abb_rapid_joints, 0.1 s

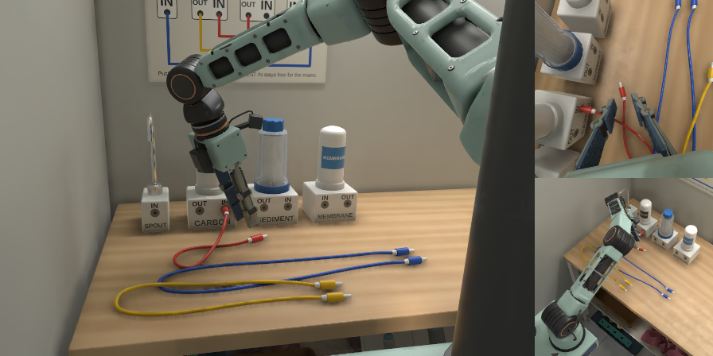R joints 6 60 53 76 -70 77 123, 626 145 71, 17 -34 -92, -90 -43 -1, 35. Torso joints 332. Camera -205 260 382, 94 -18 -27, -18 -98 2
MoveAbsJ [5.5,60.3,52.8,76.5,-69.5,77.5,122.8], vmax, fine, tool0;
g_MoveTo 34.8;
Set_torso [332.2];

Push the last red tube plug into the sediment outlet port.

MoveAbsJ [6.6,61.8,53.5,76.5,-71.0,76.8,122.9], vmax, fine, tool0;
g_MoveTo 26.8;
